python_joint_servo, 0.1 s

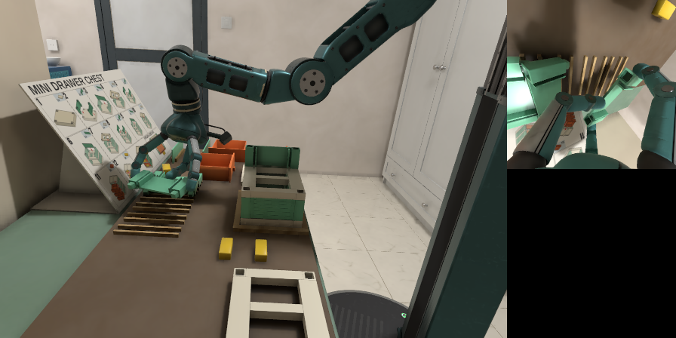R joints -29 39 63 -8 -108 -66, 514 302 74, -5 51 -86, -2 86 51, 94, tips 0 15 135, 66 38 151, -65 38 152. Torso joints 663. Base. Camera 138 769 345, 35 -86 -38, -92 -40 5
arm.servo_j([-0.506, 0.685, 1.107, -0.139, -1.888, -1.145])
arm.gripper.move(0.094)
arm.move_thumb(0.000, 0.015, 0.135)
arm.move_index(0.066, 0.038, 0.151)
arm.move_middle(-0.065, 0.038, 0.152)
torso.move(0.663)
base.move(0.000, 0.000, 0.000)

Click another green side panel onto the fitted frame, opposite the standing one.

arm.servo_j([-0.483, 0.589, 1.250, 0.102, -1.944, -0.870])
arm.gripper.move(0.079)
arm.move_index(0.054, 0.031, 0.154)
arm.move_middle(-0.050, 0.028, 0.154)
